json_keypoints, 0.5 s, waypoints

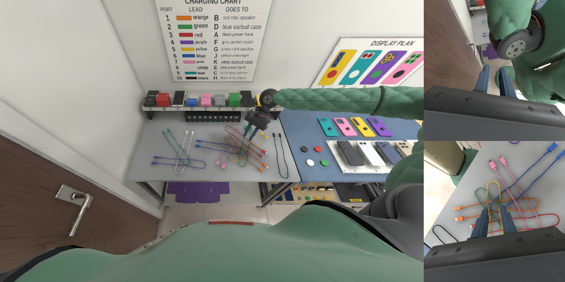R 560 -278 934, -28 38 -88, 80 60 0, 25. L -59 352 1476, 64 -26 -73, -49 -86 -13, 20. Base. Head -9 54. Camera 129 -15 1549, 57 -9 -81, -16 -99 0
{"right": {"points": [594.2, -323.5, 1039.8, 542.1, -291.1, 934.2, 578.2, -264.1, 934.3]}, "left": {"points": [-135.7, 383.0, 1563.8, -69.3, 335.1, 1473.8, -49.4, 369.7, 1479.1]}, "base": [0.0, 0.0, 0.000], "head": [-0.164, 0.948]}

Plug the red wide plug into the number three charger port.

{"right": {"points": [606.7, -338.3, 1011.9, 547.3, -352.2, 906.2, 553.9, -307.5, 906.2]}, "left": {"points": [-135.9, 383.1, 1563.8, -69.4, 335.2, 1473.8, -49.6, 369.7, 1479.1]}}
